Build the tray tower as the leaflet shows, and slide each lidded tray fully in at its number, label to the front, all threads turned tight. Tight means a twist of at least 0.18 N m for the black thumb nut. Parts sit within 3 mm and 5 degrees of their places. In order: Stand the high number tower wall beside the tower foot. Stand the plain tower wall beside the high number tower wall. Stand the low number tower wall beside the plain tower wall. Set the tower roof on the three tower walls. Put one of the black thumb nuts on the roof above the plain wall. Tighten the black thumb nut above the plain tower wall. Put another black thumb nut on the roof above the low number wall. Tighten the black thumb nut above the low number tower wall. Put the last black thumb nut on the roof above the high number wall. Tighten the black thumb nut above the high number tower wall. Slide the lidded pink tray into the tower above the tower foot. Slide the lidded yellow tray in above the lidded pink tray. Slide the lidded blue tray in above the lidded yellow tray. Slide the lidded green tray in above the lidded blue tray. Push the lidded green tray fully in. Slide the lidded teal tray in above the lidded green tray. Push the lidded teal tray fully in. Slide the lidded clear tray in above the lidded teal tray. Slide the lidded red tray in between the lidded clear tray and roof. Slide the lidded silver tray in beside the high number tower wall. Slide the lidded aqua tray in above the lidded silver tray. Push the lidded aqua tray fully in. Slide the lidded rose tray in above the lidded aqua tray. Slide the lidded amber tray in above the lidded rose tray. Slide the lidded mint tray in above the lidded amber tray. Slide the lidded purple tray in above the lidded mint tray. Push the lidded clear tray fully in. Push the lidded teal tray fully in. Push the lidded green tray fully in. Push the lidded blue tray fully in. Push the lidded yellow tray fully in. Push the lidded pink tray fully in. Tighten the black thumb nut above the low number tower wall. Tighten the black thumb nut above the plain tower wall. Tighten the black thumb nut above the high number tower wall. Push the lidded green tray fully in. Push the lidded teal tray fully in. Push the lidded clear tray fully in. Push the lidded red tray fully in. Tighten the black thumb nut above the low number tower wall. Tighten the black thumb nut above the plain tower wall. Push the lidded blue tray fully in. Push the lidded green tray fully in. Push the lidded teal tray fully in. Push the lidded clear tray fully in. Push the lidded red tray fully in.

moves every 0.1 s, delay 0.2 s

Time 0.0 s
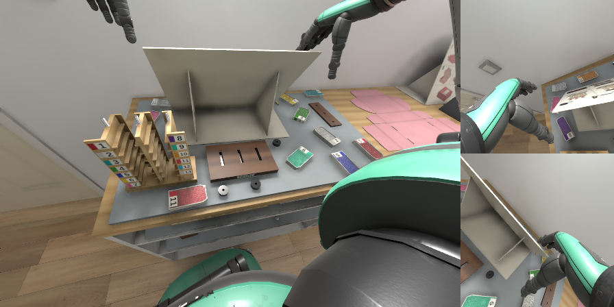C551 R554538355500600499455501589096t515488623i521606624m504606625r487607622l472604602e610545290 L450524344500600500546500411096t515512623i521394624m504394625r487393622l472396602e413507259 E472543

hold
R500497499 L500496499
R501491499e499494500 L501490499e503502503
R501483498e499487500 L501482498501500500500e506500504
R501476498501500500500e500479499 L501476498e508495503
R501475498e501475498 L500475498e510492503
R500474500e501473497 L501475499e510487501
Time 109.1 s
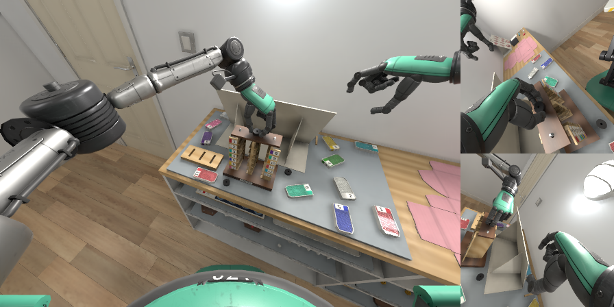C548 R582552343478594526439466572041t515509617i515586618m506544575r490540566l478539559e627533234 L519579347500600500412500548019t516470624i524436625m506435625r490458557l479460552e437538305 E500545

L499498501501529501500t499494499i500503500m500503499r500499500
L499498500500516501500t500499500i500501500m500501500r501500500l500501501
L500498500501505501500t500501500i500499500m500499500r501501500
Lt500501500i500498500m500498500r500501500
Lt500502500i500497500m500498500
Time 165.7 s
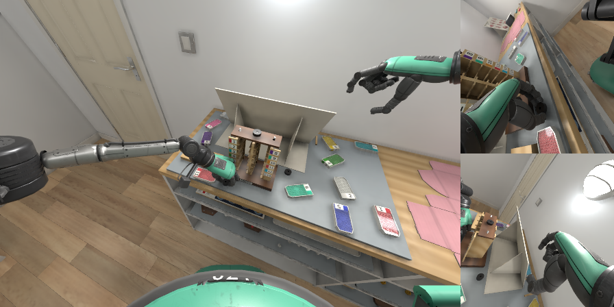C548 R582552343478594526439466572041t515509617i515586618m506544575r490540566l478539559e627533234 L494628332504598521402500521022t515474625i524437626m506439626r490460566l478461559e402552289 E500545

L500488500t501491498i499504499m500503499
L500484500i500505499m500504499r500500497l501500497
L499484500r500500497l501500498
L500488499t501492498l500500498e498491501
L500494499i499505498r500500497l500500498
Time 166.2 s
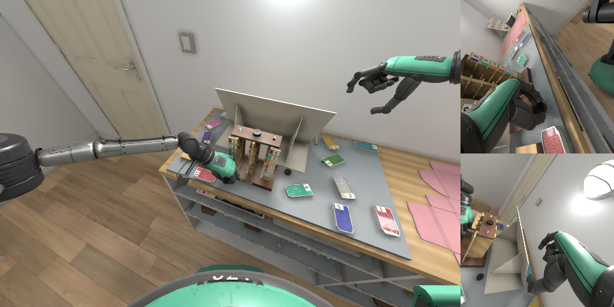C548 R582552343478594526439466572041t515509617i515586618m506544575r490540566l478539559e627533234 L494623332504598521402500521019t515472624i524437626m507438625r490460562l479461556e400550289 E500545

L500498500t501491498l500500498
Li499505498r500499497l500499498
Ll500499498
L500499500500499500500t501490498m499504498r500499498
L500496498500498500500r500499498l500499499
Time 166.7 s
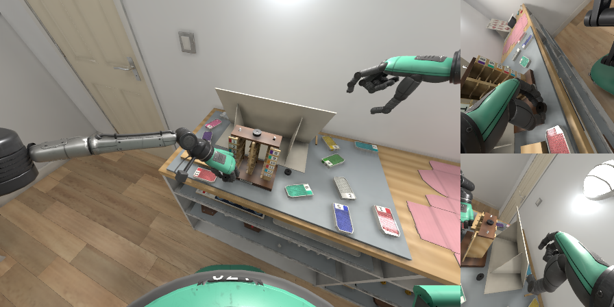C548 R582552343478594526439466572041t515509617i515586618m506544575r490540566l478539559e627533234 L494621332504598521402500521019t515472624i524437625m507438625r490460559l479460553e400548289 E500545

L499491497500495500500i499506499l500499499
L498484494500491500500r499499499
L497478492500488500500t501489497r499499499
L496472490500485500500i499507498m500504498
L495468488500482500500r500499499
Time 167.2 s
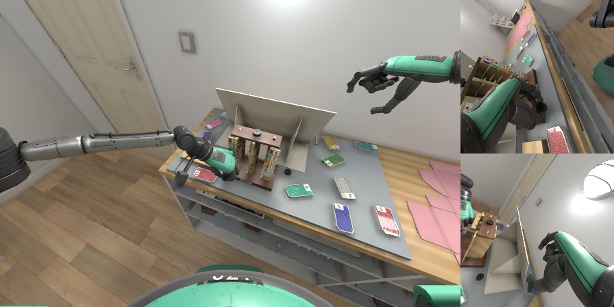C548 R582552343478594526439466572041t515509617i515586618m506544575r490540566l478539559e627533234 L493617330503598521401500513019t515472624i524437626m506439625r490458556l478459551e398546288 E500545

L495466487500481500500
L496464487500480500500
L496462487500479500500e493483493
L496461487499478500500
L496459489499477500500
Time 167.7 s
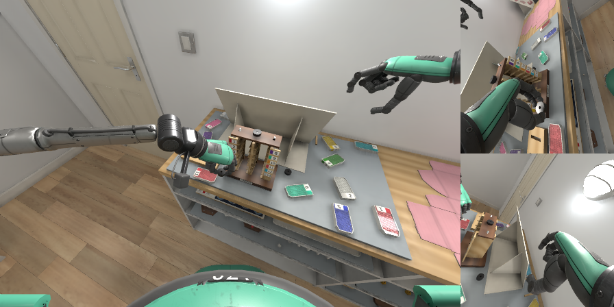C548 R582552343478594526439466572041t515509617i515586618m506544575r490540566l478539559e627533234 L491600324496598521402500481019t515471624i524437626m506439625r490457556l478459551e391538283 E500545

L497458490499476500500
L500458495500476500500
L503459501500476500500e516476513
L508463511500477501500
L512468520499477501500
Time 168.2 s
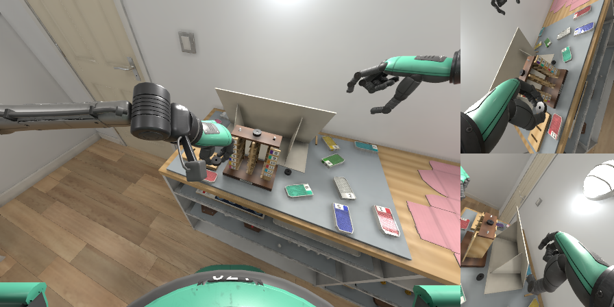C548 R582552343478594526439466572041t515509617i515586618m506544575r490540566l478539559e627533234 L489576319488598517421501439019t515471624i524437626m506439625r490457556l478459551e392526284 E500545

L516477528499477500500
L519486534500476500500
L520494538501476500500
L520500540501477500500e543493519
L520507538501477500500e544495516
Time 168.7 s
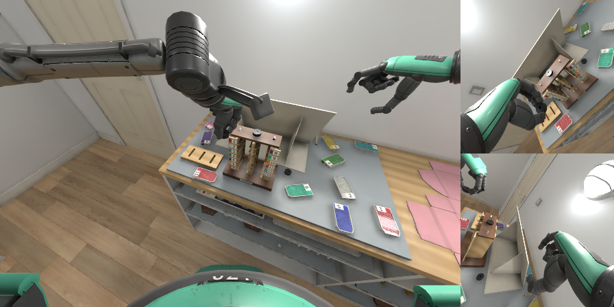C548 R582552343478594526439466572041t515509617i515586618m506544575r490540566l478539559e627533234 L495563330482598510451499413019t515471624i524437626m506439625r490457556l478459551e407518294 E500545

L518513535501477500500
L513518527501479500500
L509520519501483500500
L504518510501488500500m500503499
L501512504501492500500
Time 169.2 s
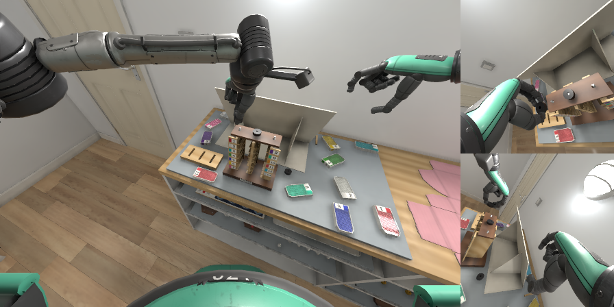C548 R582552343478594526439466572041t515509617i515586618m506544575r490540566l478539559e627533234 L505567348479598501492500400019t515471624i524437626m506439625r490457556l478459551e429517302 E500545

L500507501500496500500
hold
hold
hold
L500502502t502489497i498508497
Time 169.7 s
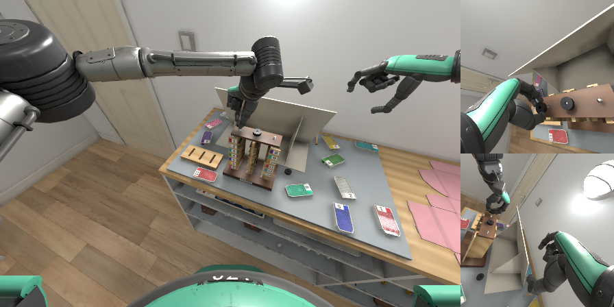C548 R582552343478594526439466572041t515509617i515586618m506544575r490540566l478539559e627533234 L506573351479598499505500400019t515471624i524437626m506438625r490457556l478459551e435520303 E500545

L500504503
L501505504
L501504503
L500503502
hold
hold
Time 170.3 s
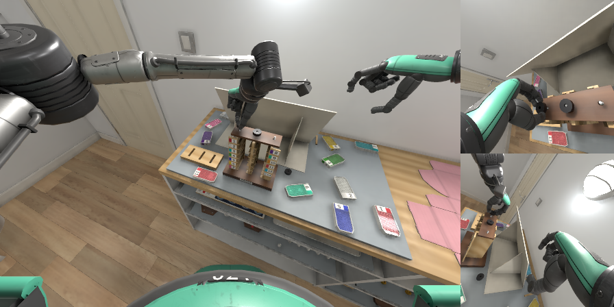C548 R582552343478594526439466572041t515509617i515586618m506544575r490540566l478539559e627533234 L506575353479598499505500400019t515471624i523437625m506438625r490457556l478459551e436522303 E500545

hold
L500501500
L500503500
L500504499
L500503499
L500503500
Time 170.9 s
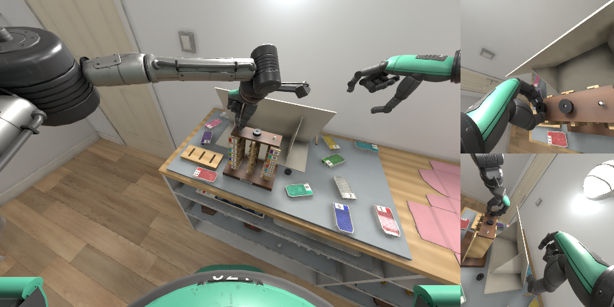C548 R582552343478594526439466572041t515509617i515586618m506544575r490540566l478539559e627533234 L506576353479598499505500400019t515472624i523437625m506438625r490457556l478459551e436522304 E500545

hold
L500501500
hold
hold
hold
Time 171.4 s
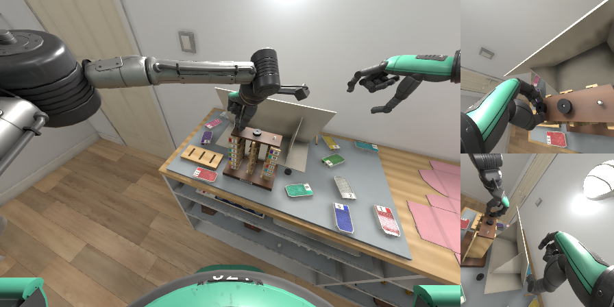C548 R582552343478594526439466572041t515509617i515586618m506544575r490540566l478539559e627533234 L506577353479598499505500400019t515472624i523437625m506439625r490457556l478459551e436523304 E500545

L500501500
L500503500500504500500
L500503499500523500500e480498497
L500502498500544500500
L499502497499554500500
L498502497499556500500e458511489
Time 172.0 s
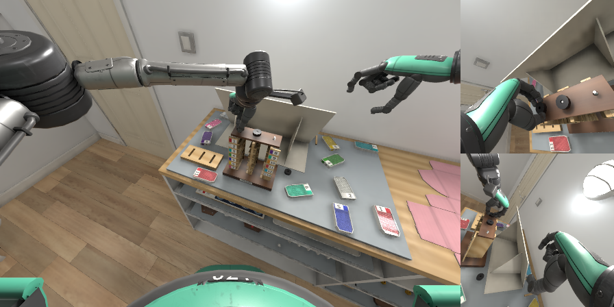C548 R582552343478594526439466572041t515509617i515586618m506544575r490540566l478539559e627533234 L506578353479598504482500402019t515472624i523438625m506439625r490457556l478459551e432523303 E500545

L498502497500552500500e467505489
L499502497500548499500
L499502498499546499500
L498501499499544500500t501489497m501502500
L498501499499544500500e503515502
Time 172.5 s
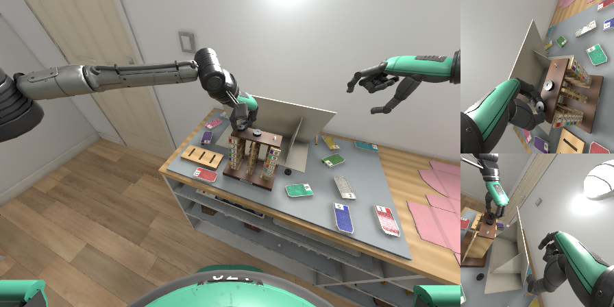C548 R582552343478594526439466572041t515509617i515586618m506544575r490540566l478539559e627533234 L506578352490598519410500457019t515472624i523437625m506439625r490457556l478459551e413526298 E500545

L498502499499547500500
L498501500499550500500
L498501500499553500500e536512512
L498501501499555500500
L498501501499553500500
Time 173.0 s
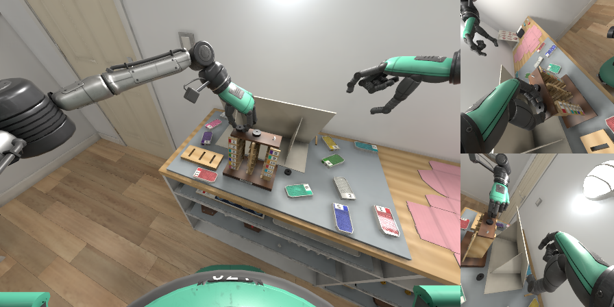C548 R582552343478594526439466572041t515509617i515586618m506544575r490540566l478539559e627533234 L506578352508598519408499540019t515471624i523437625m507438625r490457556l478459551e418535301 E500545

L498501501500549500500
L499501501500541501500t500493499i499505499
L499500500500524501500t500498500i500501500m500501500
Lt500501500i500499500m500499500
L498500500500501501500t500501500i500498500m500498500
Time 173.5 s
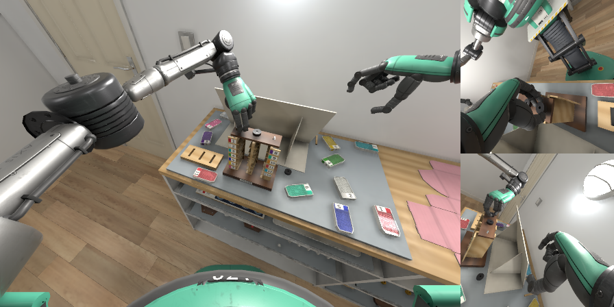C548 R582552343478594526439466572041t515509617i515586618m506544575r490540566l478539559e627533234 L506578352520598507470500595019t515472624i523437625m507439625r490457556l478459551e447535305 E500545

Lt500502500i500498500m500497500
Lt500502500i500497500m500497500
Lt500505500i500495500m500492500r500501502l500501502
Lt500503500m500492500r500503503l501503503
Li500497500m500495500r500502506l501502505
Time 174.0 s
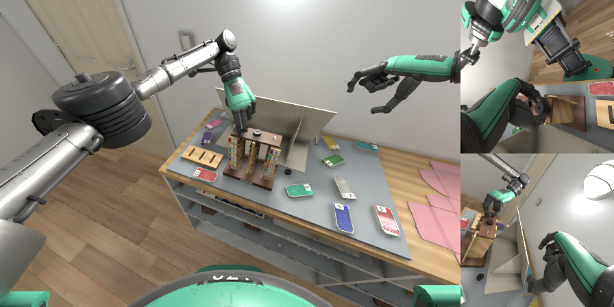C548 R582552343478594526439466572041t515509617i515586618m506544575r490540566l478539559e627533234 L506578352520598506472500596027t515476624i523433625m507433626r490458556l478459551e451534304 E500545

Lm500499500r500501504
Li500499500r500500503
Lr500500502l500500502
Lr500500502
Lr500500502l500500502
Lr500500502
Lr500500502l501500502
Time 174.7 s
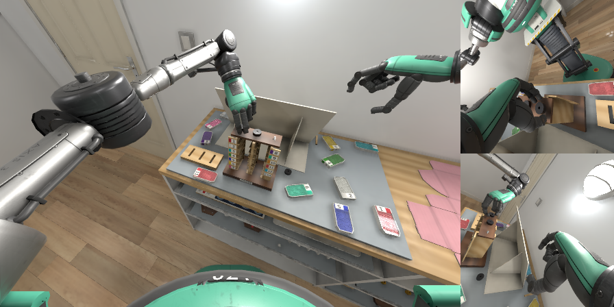C548 R582552343478594526439466572041t515509617i515586618m506544575r490540566l478539559e627533234 L506578352520598506472500596034t515477624i523429625m507429626r490460563l478461557e451534305 E500545

Lr500500502
L501500499500493501500
L501500499499473503500e465502502
L501499500497454505500
L500499500496446504500e444501496
L501500499495444503500
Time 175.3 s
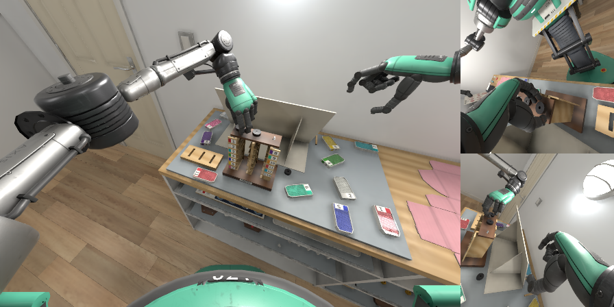C548 R582552343478594526439466572041t515509617i515586618m506544575r490540566l478539559e626533234 L506578352514599510448499586034t515477624i523429625m507429626r490460566l479461560e444535305 E500545

L501500500494444502500e455493490
L502499501494445501500
L501500501494447499500
L500500501494449498500e477480490
L499499500497452498500
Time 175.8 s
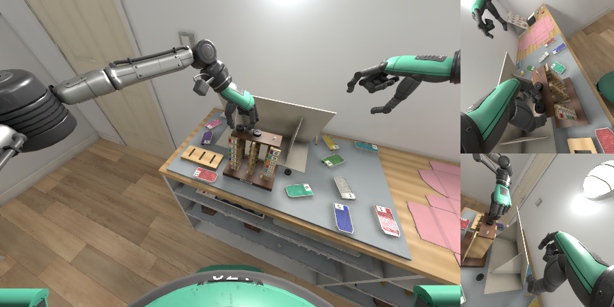C548 R582552343478594526439466572041t515509617i515586618m506544575r490540566l478539559e627533234 L506578353499600505400499501034t515477624i523429625m507429626r490460566l479461560e420533301 E500545

L500499500499455499500
L501500499500457499500t500495500i500505500m500506500
L501500499500457500500e507489501
L501499500500455500500t500495500i500505500m500506500e513504507
L501500501501451500500t500495500i500505500m500501500
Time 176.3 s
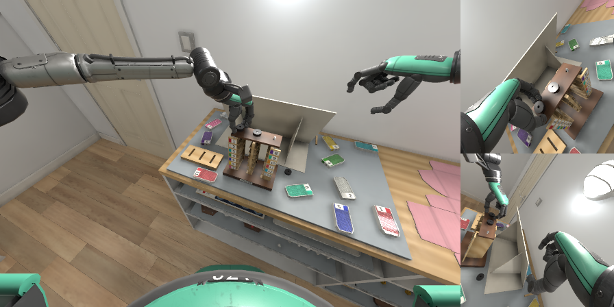C548 R582552343478594526439466572041t515509617i515586618m506544575r490540566l478539559e627533234 L506578352500600500433500426029t515475624i523432625m507432626r490460566l479461560e414520297 E500545

L500499501501449500500t500496500i500505500
L500500500501465500500t501500500i500503500
L500500500500488500500t502496499i500501499m499504499
L499501500499518501500t502491498i499503499m499506498r500500497l500500498e487500496
L499501500499543501500t501493498i499501499m500505498
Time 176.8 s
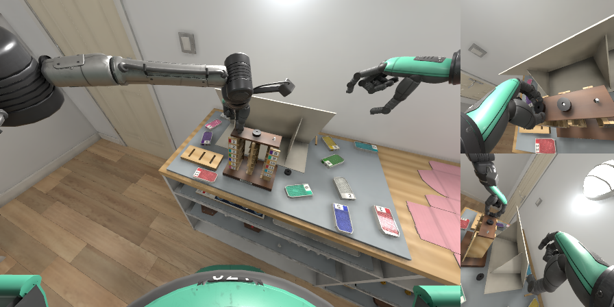C548 R582553343478594526439466572041t515509617i515586618m506544575r490540566l478539559e626533234 L506579353500600501500501400022t514472625i524437626m507434626r490460566l479461560e424520301 E500545

L498500500499551500500t500493498i499502499m500503499r500500497l501500497
L499500499500550500500t498492498i500503499m500503499r500500497l501499497e477512493
L500500500500548500500t498492498i500505499m500504499r500500497
L500499501500546499500t498491498m500505499r500500497l500500498
L500499501499545499500t498490497m500506498r500500497l500500498
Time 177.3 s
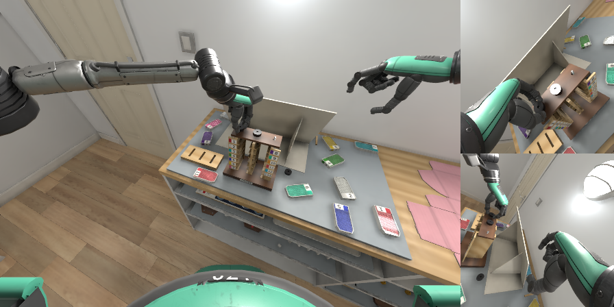C548 R582552343478594526439466572041t515509617i515586618m506544575r490540566l478539559e627533234 L506579352498600500426499433019t516470624i524436625m506436625r490460561l479460555e413525298 E500545

L500499501499548500500l500500498e515530507
L500499501499551500500m500505498r500499497l500499498
L500500500499554499500
L500499500500556499500
L501499500500553500500r499499499l500499499e559493509
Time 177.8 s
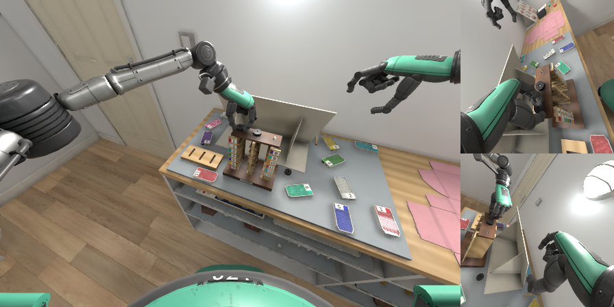C548 R582552343478594526439466572041t515509617i515586618m506544575r490540566l478539559e627533234 L506579353499600500402499517019t516470624i524437625m506436625r490459557l479460552e424538302 E500545

L501499500500545501500
L500500500500540501500
L500499499500530501500t499495499i500502499m500503499e553488495
L500498499500514501500t500501500i500500501m500501500r501500500
Li500499500m500499500
